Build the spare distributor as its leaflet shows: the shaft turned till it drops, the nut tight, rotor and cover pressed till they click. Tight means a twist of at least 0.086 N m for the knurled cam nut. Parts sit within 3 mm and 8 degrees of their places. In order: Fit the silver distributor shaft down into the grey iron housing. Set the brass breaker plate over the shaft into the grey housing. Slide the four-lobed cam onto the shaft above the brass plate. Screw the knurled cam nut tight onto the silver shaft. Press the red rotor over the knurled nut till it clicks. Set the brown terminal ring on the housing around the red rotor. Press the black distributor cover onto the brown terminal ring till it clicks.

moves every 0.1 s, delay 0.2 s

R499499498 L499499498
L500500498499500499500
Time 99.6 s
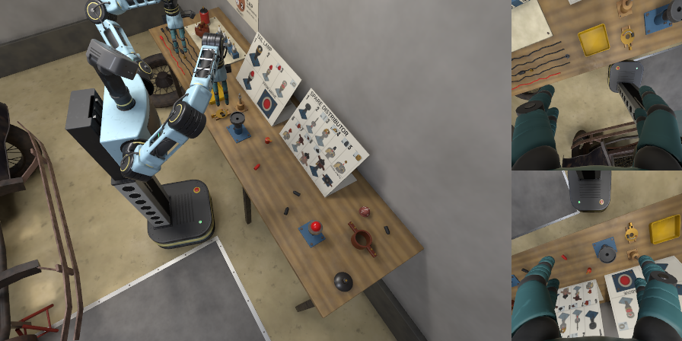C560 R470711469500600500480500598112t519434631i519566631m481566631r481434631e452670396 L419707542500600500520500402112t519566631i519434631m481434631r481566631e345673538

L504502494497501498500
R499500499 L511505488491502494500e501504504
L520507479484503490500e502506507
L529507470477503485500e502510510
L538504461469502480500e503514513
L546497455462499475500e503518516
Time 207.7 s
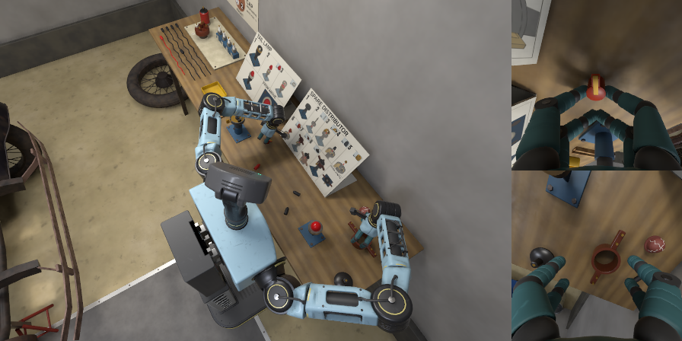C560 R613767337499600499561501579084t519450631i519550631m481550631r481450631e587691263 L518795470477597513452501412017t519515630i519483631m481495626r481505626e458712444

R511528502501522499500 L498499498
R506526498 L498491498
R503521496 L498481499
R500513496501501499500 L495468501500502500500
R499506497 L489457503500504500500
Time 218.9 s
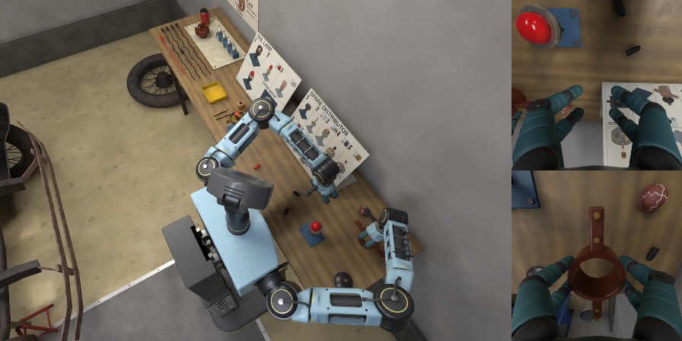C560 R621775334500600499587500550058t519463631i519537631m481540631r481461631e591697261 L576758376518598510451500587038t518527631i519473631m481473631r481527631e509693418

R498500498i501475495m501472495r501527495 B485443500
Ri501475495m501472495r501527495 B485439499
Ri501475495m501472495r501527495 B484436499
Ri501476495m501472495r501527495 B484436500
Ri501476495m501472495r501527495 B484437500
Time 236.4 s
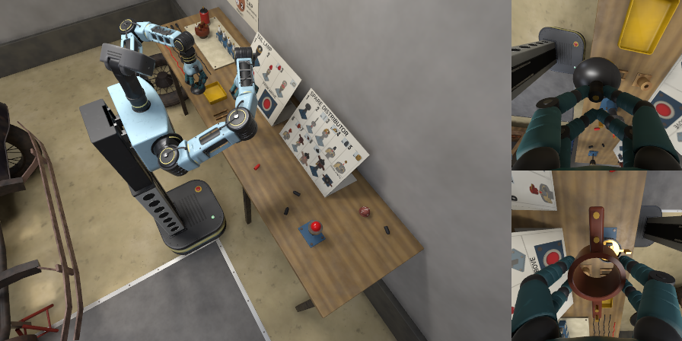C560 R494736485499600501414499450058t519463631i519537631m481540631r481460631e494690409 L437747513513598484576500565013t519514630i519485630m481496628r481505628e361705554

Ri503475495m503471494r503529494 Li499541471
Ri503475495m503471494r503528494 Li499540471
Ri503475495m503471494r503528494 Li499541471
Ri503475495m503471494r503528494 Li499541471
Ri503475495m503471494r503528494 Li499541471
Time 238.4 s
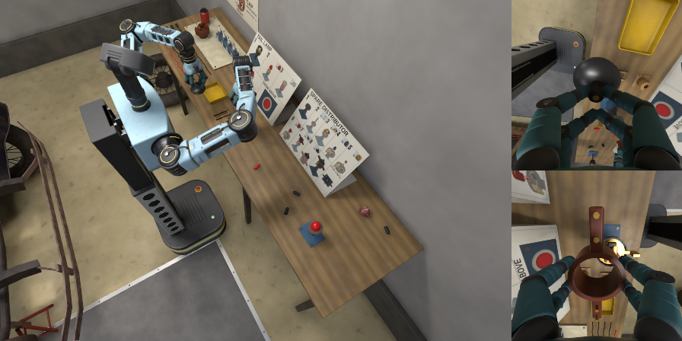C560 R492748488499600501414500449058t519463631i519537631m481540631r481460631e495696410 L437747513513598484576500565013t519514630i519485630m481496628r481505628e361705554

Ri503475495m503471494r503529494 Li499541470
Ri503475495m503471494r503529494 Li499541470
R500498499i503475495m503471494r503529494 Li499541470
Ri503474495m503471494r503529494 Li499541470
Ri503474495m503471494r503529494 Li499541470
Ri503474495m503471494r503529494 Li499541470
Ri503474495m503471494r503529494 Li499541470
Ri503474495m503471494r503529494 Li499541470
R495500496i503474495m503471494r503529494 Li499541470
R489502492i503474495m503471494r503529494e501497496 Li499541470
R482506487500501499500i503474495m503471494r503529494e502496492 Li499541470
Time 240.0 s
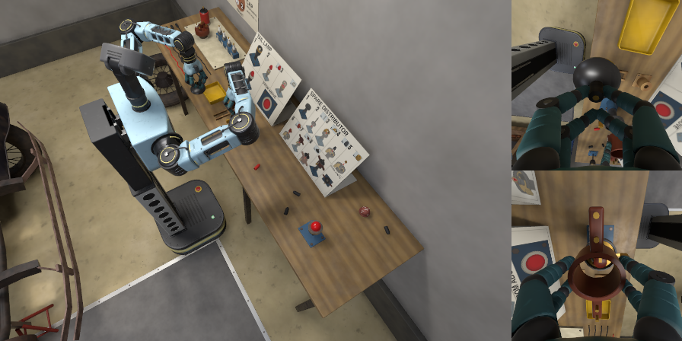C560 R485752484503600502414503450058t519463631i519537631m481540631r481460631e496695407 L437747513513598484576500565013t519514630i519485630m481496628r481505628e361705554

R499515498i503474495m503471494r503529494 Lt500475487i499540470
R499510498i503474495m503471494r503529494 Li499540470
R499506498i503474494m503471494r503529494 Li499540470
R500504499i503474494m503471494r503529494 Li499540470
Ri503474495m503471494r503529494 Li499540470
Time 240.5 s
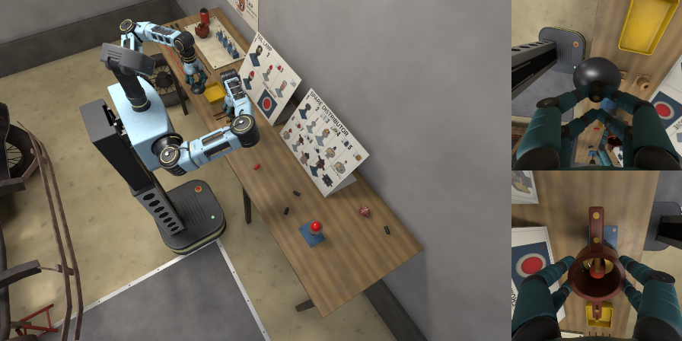C560 R484760483509599506414510450058t519463631i519537631m481540631r481460631e497697406 L437747513513598484576500565013t519514630i519485630m481496628r481505628e361705554

R500501499i503474495m503471494r503529494 Li499540470
R498500498i503474494m503471494r503529494 Li499540470
R497499497i503474494m503471494r503529494 Li499540470
R496499496i503474495m503471494r503529494 Li499540470
R496499496i503474495m503471494r503529494 Li499540470
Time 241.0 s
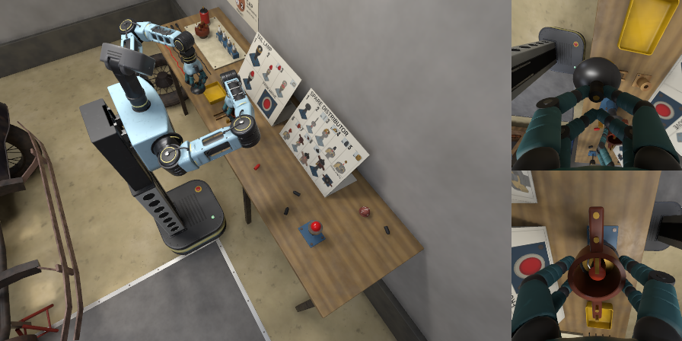C560 R484761483509599506414510450058t519463631i519537631m481540631r481460631e497698406 L437747513513598484576500565013t519514630i519485630m481496628r481505628e361705554

R497500497500500501500i503474494m503471494r503529494 Li499540470
R499501499498500503500i503475494m503471494r503529494 Li499540470
R500501499497500504500i503474495m503471494r503529494 Li499540470
R501502499497500505500i503474495m503471494r503529494 Li499540470
R502502499497500505500i503474495m503471494r503529494 Li499540470
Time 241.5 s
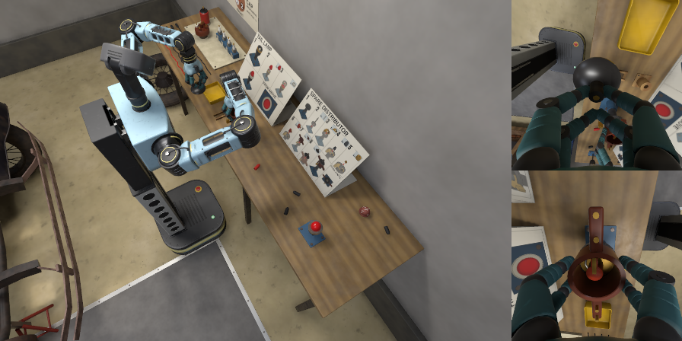C560 R483761483507600505414508450058t519463631i519537631m481540631r481460631e497698406 L437747513513598484576500565013t519514630i519485630m481496628r481505628e361705554

R502502499497500505500i503474495m503471494r503529494 Li499540470
R501501499498500504500i503474494m503471494r503529494 Li499540470
R500501499i503474494m503471494r503529494 Li499540470
Ri503474494m503471494r503529494 Li499540470
Ri503474494m503471494r503529494 Li499540470
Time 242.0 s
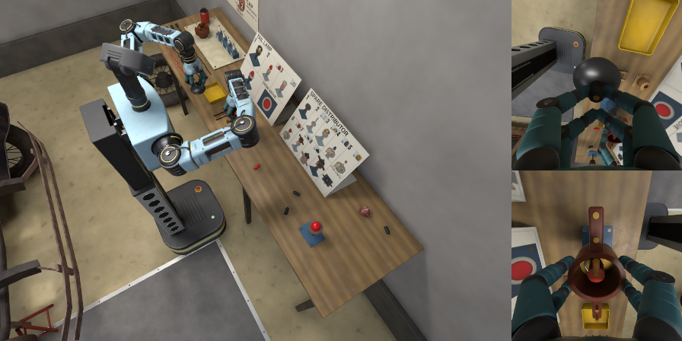C560 R484762483500600501414500450058t519463631i519537631m481540631r481460631e497700407 L437747513513598484576500565013t519514630i519485630m481496628r481505628e361705554

Ri503474495m503471494r503529494 Li499540470
Ri503476495m503472495r503528495 Li499540470
Rt500507500i501488499m501486499r501514499 Li499540470
Rt500499500i500501500m500501500r500499500 Li499540470
Rt500498500i500502500m500502500r500498500 Li499540470
Rt500496500i500504500m500504500r500496500 Li499540470
Rt500491500i500509500m500508500r500492500 Li499540470
Rt500491500i500509500r500492500 Li499540470
Rt500495500i500506500m500503500r500497500 Li499540470
Rt500499500i500502500 Li499540470
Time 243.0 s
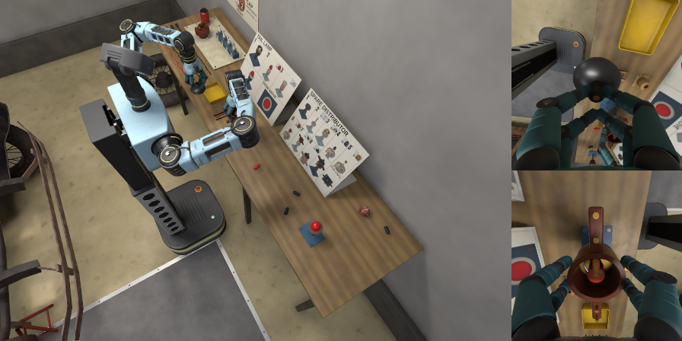C560 R484762483500600501414500450068t519457631i519542631m481544631r481455631e497700407 L437747513513598484576500565013t519514630i519485630m481496628r481505628e361705554

R500494499e499496500 L503498495i499540470
R500486499r500501500e498491500 L510497489i499540470
R501474495r500501500 L520495480i499540470
R503464490 L529493472i499540470
R510465476 L539491463499501500500i499540470
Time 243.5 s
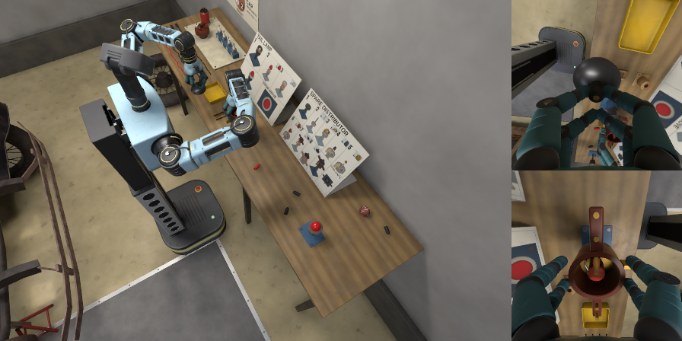C560 R484761483500600501414500450079t519452631i519547631m481548631r481452631e497699407 L438746512513598484576500565013t519514630i519485630m481496628r481505628e363704555

R518475459 L546489456i499540470e566478491
R524487443e509496446 L551489451498501501500i499540470e571478484
R528493434e507500437 L553488449i499540470e570479477
R528495431e502503435 L552488450i499540470e566484472
R528495432e497507435 L550489452499500499500i499540470e560487468
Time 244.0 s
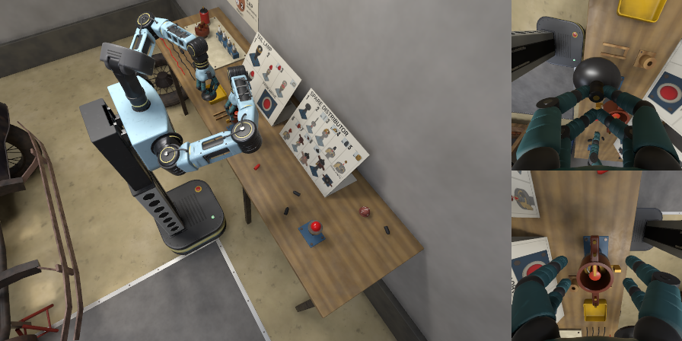C560 R489749472500600501414501450079t519452631i519547631m481548631r481453631e499694395 L455743497512598483577502564013t519514630i519485630m481496628r481505628e388696552

R526496437e493509441 L542494459i499540470e550492469
R523497443e491510449 L533503468499500499500i499540470e537498475
R518497455e491509462 L520511480i499540470
R513498466e492506473 L510516491499500499500i499540470
R507498480 L502513498i499540470
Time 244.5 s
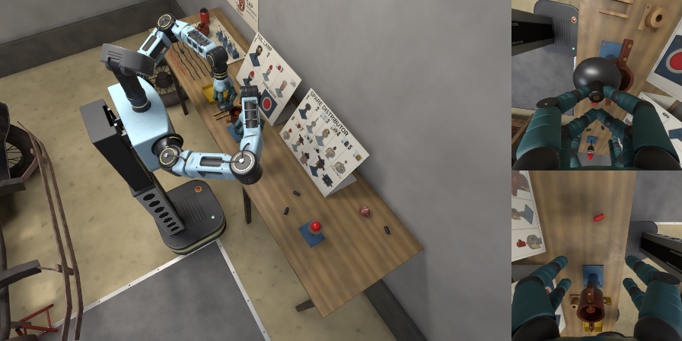C560 R501747444500600502414501450079t519452631i519547631m481548631r481453631e498697367 L475740478510598482577504563013t519514630i519485630m481496628r481505628e412690540

R503499490 L499508501i499540470
Li499540470
Li499540470
Li499540470
Li499540470
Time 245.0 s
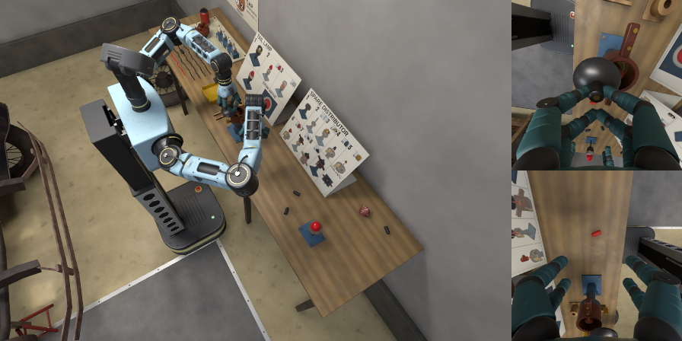C560 R505747435500600501414500450079t519452631i519547631m481548631r481453631e495699358 L478745476511598481577504563013t519514630i519485630m481496628r481505628e416692538

Li499540470
Li499540470
Li499540470
R498499501 L498499501i499540470
R498499502 L498499502i499540470
L498499502i499540470
Li499540470
Li499540470
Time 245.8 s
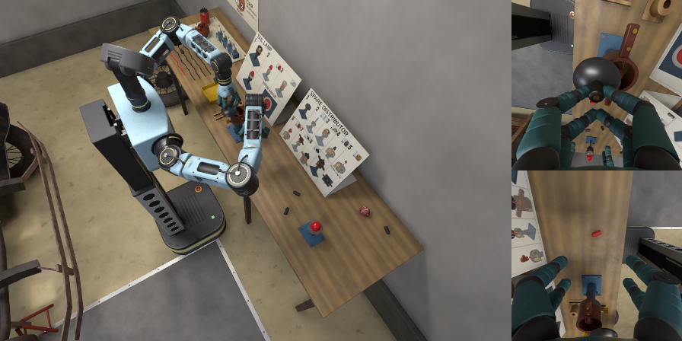C560 R505747435500600501414500450079t519452631i519547631m481548631r481453631e495699359 L478745476511598481577504563013t519514630i519485630m481496628r481505628e415692538

R498500500 Li499540470
Li499540470
L500499501i499540470
L506501504i499540470
L514504507500500499500i499540470
L521508510i499540470
L523510511i499540470
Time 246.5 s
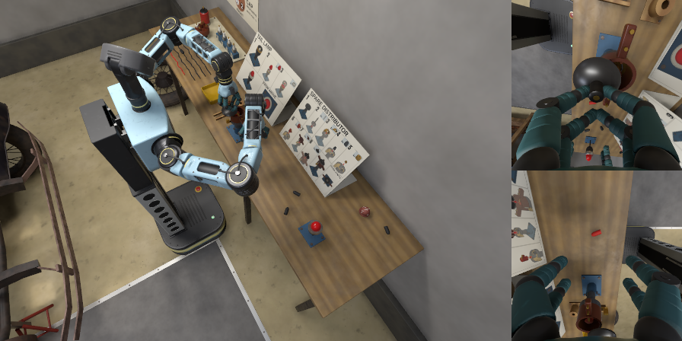C560 R505747435500600501414500450079t519452631i519547631m481548631r481453631e495699359 L479745477511598481577504563013t519514630i519485630m481496628r481505628e415692538

L517512509i499540470
L508512505i499540470
L501511501i499540470
L499509500i499540470
L499508500500499499500i499540470
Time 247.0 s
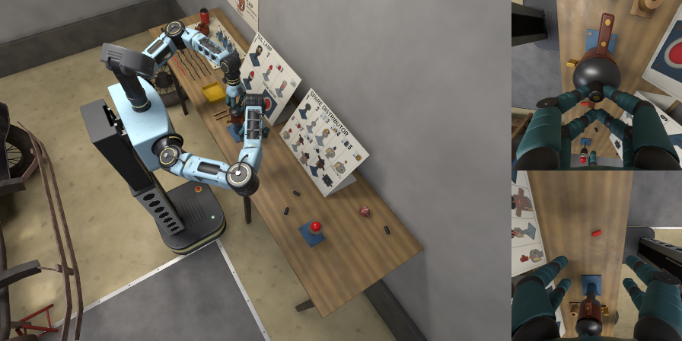C560 R505747435500600501414500450079t519452631i519547631m481548631r481453631e495699359 L487750480511597481577503563013t519514630i519485630m481496628r481505628e419696537

L499509499i499540470
L500511499i499540471
L500513499500500500500i499540471e501501499
L500513499t500473485i500539474e501504500
L500512499e501503500
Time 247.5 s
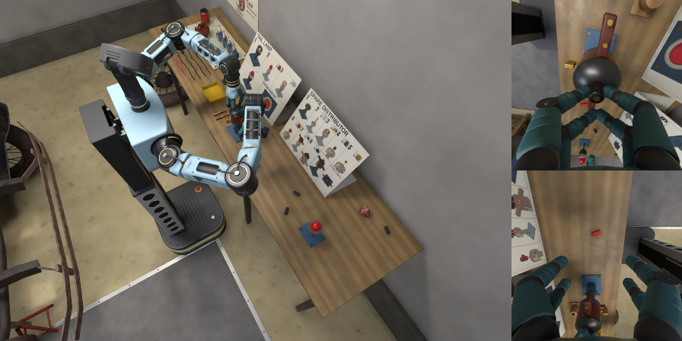C560 R504746435500600501414500450079t519452631i519547631m481548631r481453631e495699359 L487751480513597482577502564013t519514630i519486630m481496628r481505628e419697537

hold
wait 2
L499506500t500485494i500524489m500519489r500481489
L499500500t500499499i500502499m500502499r500498499
L499499500t500502500i500498500m500498500r500502500
Lt500504500i500496500m500496500r500504500
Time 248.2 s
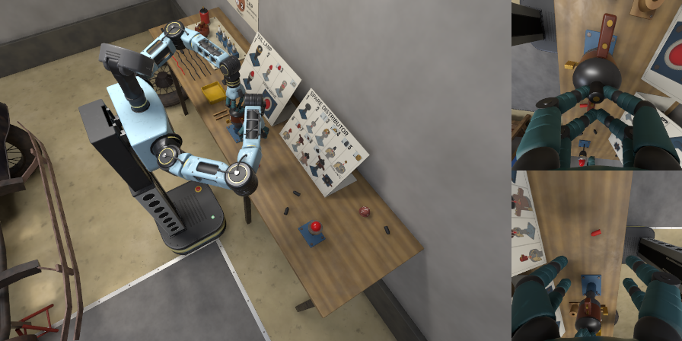C560 R504747435500600501414500450079t519452631i519547631m481548631r481453631e495699359 L487751480512598482577502564013t519514629i519485630m481496628r481505628e419696536

L498500500t500508501i500493500m500488501r500511501
L498498500t500509502i500492501m500486502r500513502
L498491500t500505501i500495501m500487502r500512502
L497481500i500498501r500508502
L493469501m500495501r500505501
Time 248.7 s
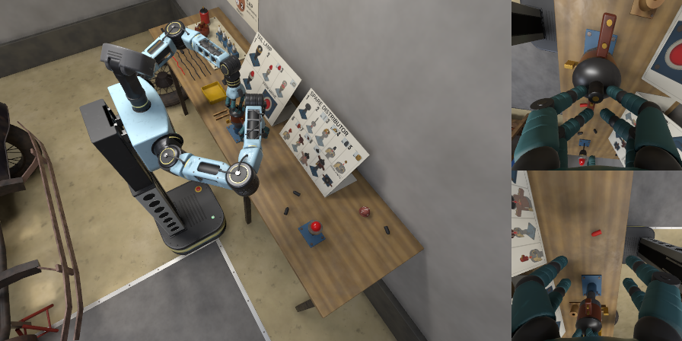C560 R505747435500600501414500450079t519452631i519547631m481548631r481453631e495699359 L487751480512597481577503564029t519522630i519478630m481485629r481515629e419696537

L486461502
L469464506e477484511
L452472509r500501500e466487519
L444480511m500499500e459491523
L446484511
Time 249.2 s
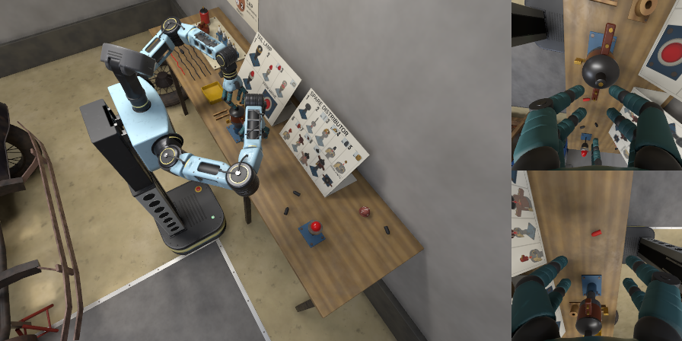C560 R505747435500600501414500450079t519452631i519547631m481548631r481453631e495699359 L483739481513597481577502564032t519524631i519475631m481477631r481523631e415692538

L457489508
L470492505
L483496503
hold
hold
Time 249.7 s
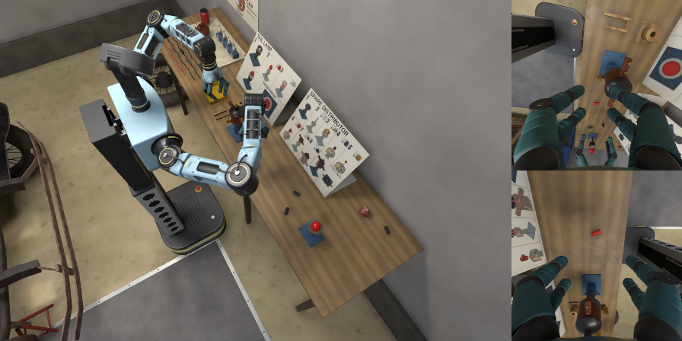C560 R504747435500600501414500450079t519452631i519547631m481548631r481453631e495699359 L463732485514597481577502564032t519524631i519476631m481476631r481524631e400689547

hold
hold
hold
hold
hold
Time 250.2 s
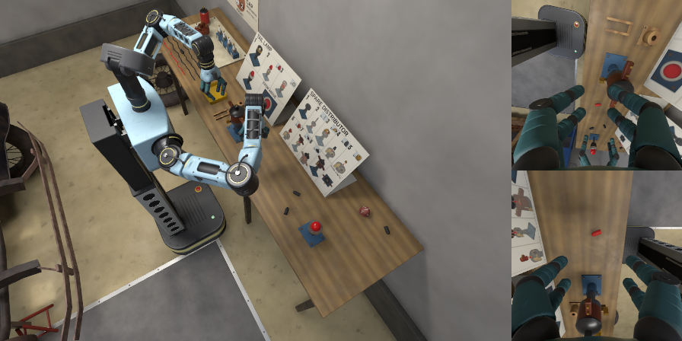C560 R505747435500600501414500450079t519452631i519547631m481548631r481453631e495699359 L461732485513597481577502564032t519524631i519476631m481476631r481524631e398689547

hold
hold
hold
hold
hold
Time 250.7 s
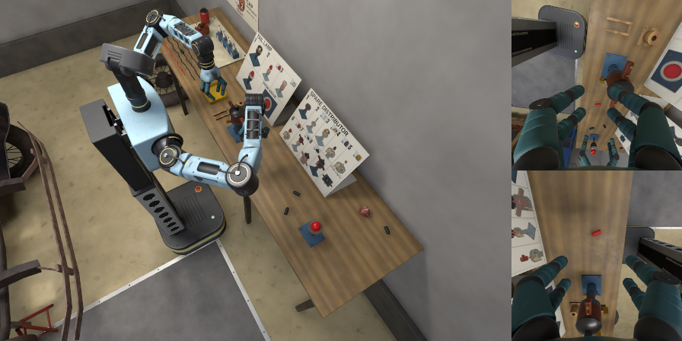C560 R505747435500600501414500450079t519452631i519547631m481548631r481453631e495699359 L461732485512597481577503564032t519524631i519476631m481476631r481524631e398689547

done
